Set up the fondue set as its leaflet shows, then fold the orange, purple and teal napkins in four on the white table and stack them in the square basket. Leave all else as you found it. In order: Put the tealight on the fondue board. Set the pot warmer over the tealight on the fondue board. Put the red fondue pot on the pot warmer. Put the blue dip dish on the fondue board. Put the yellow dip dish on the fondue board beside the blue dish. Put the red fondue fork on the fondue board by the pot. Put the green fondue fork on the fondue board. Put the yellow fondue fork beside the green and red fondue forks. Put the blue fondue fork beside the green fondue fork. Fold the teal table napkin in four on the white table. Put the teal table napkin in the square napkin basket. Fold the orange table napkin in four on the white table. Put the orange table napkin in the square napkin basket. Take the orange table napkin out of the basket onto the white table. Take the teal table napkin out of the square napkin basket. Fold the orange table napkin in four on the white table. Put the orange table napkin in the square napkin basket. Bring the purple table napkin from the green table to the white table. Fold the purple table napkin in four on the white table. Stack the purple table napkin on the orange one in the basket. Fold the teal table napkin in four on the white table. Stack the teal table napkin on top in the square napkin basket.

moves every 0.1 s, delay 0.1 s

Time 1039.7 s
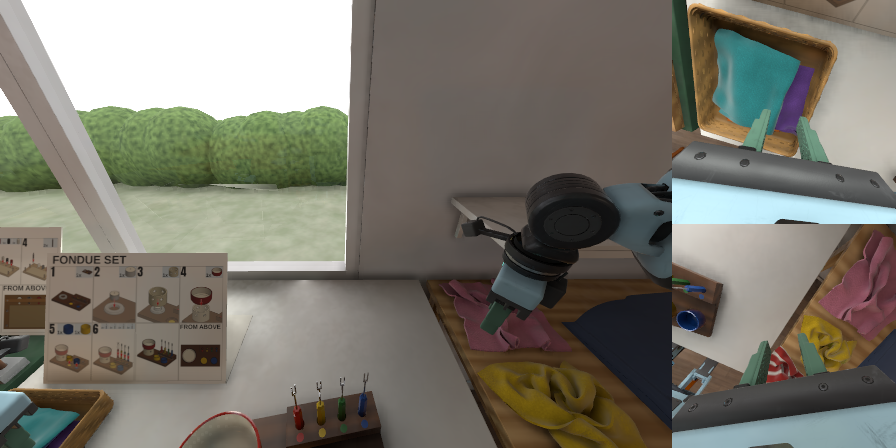C528 R567579312500599510569493572039e629520259 L370617283486599499599514502038e355547212 E500529

L488486496499500494500
L486484496498500494513e500500490
L483483496498500494500e500503492
L483484496497500495505
L486487497497500496500
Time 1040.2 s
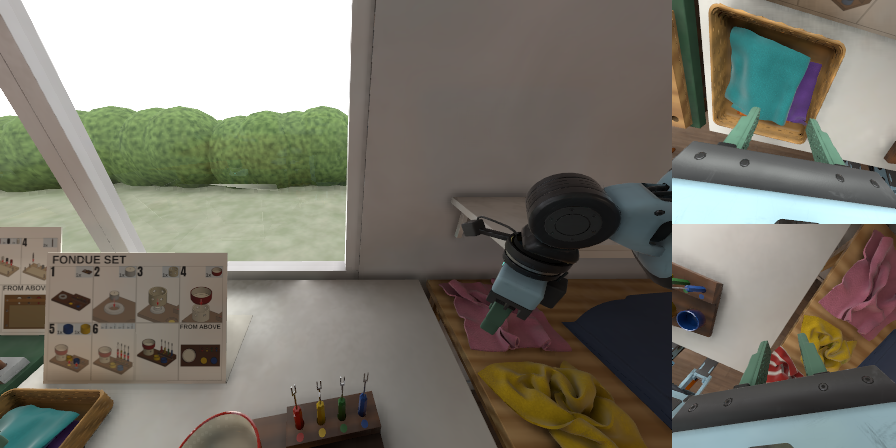C528 R567579312500599510569492572039e629520259 L363609281497600497600503502070e355546207 E500529

L490492498
L495497500499500499500
L499499500
hold
hold
L499492497501500500503
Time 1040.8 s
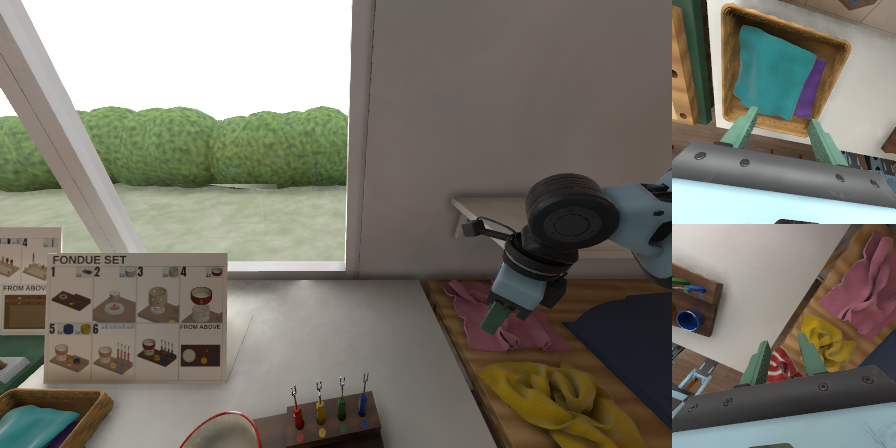C528 R567579312500599510569493572039e629520259 L360606280500600494600500501070e355546207 E500529

L498483494501500500507
L498476491
L498472489501500500503
L497470487
L497469486502500500500
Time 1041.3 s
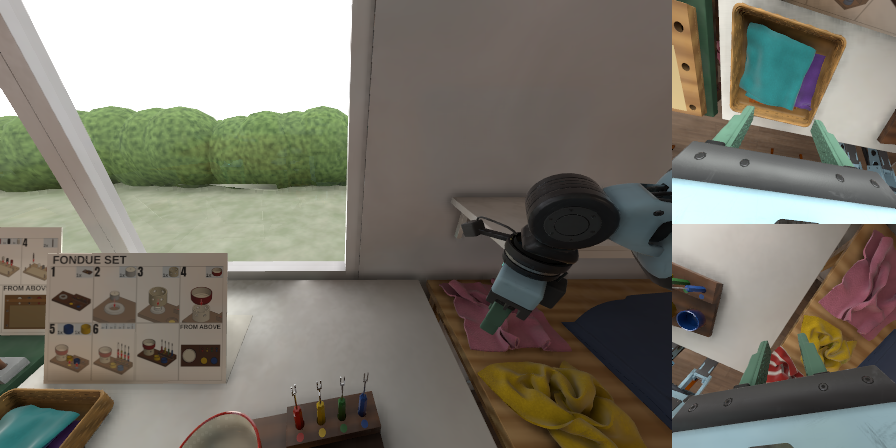C528 R567579312500599510569493572039e629520259 L359597276500600496600500501080e355546202 E500529

L497470485503500500500
L498471484503500500500
L498471484503500500500
L498473484503500500500
L498479487503500500500e504495486
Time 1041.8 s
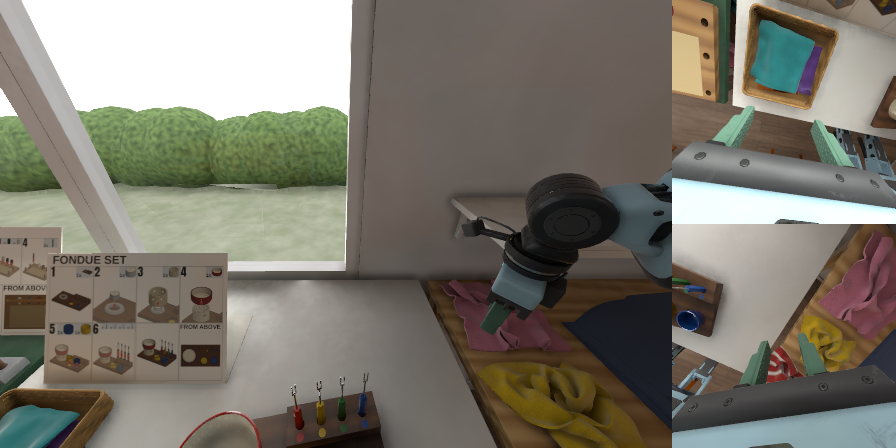C528 R567579312500599510569493572039e629520260 L358581268500600501600500501080e357545193 E500529

L499486491e503494490
L500494496e501497495
Le500500500
hold
L500500500
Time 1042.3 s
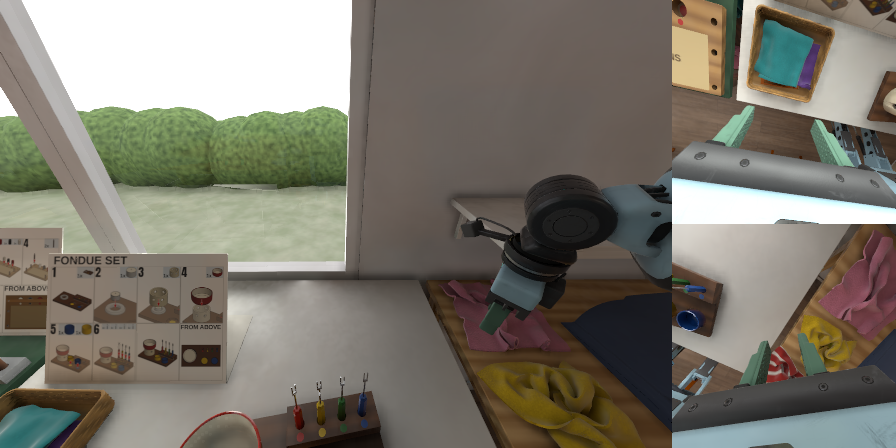C528 R567579312500599510569492572039e629520260 L357574264500600504600500501080e358544189 E500529

hold
hold
hold
hold
hold
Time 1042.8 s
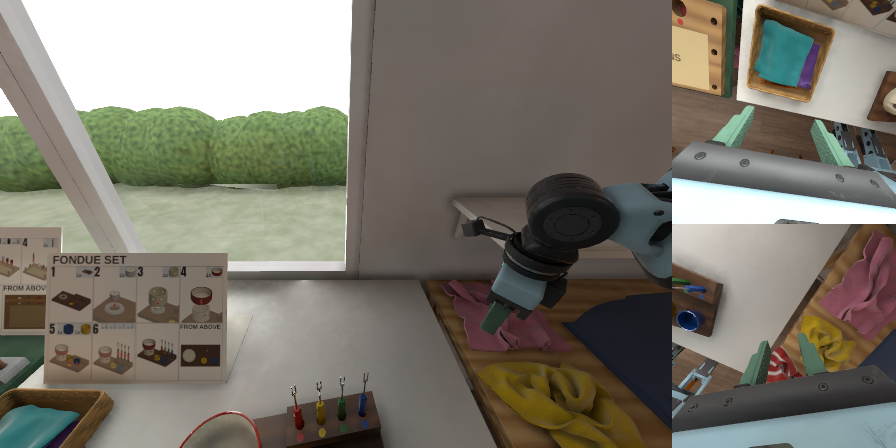C528 R567579312500599510569492572039e629520259 L357574264500600504600500501080e358543189 E500529

hold
hold
hold
hold
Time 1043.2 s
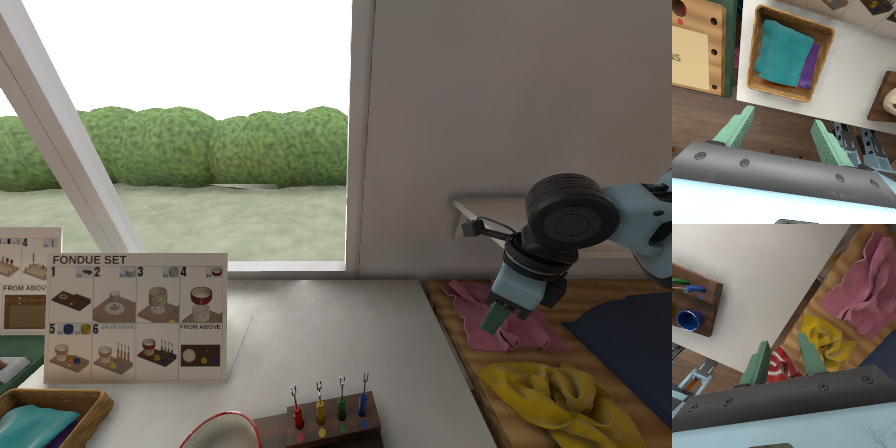C528 R567579312500599510569493572039e629520259 L357574264500600504600500501080e358543189 E500529

hold
hold
hold
hold
hold
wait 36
done
